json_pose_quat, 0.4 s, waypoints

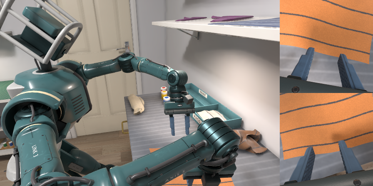R 481 -379 84, 5 35 -94, 99 -14 0, 44. L 508 -148 78, -5 -34 -94, -99 14 1, 44. Base. Camera 303 -709 498, 10 92 -39, 99 -13 -7
{"right": {"position": [0.481, -0.379, 0.084], "rotation": [0.114, -0.744, -0.644, -0.136], "gripper": 0.044}, "left": {"position": [0.508, -0.148, 0.078], "rotation": [0.134, 0.647, -0.742, 0.114], "gripper": 0.044}, "base": [0.000, 0.000, 0.000]}

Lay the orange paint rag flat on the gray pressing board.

{"right": {"position": [0.480, -0.382, 0.049], "gripper": 0.047}, "left": {"position": [0.508, -0.153, 0.044], "gripper": 0.047}}
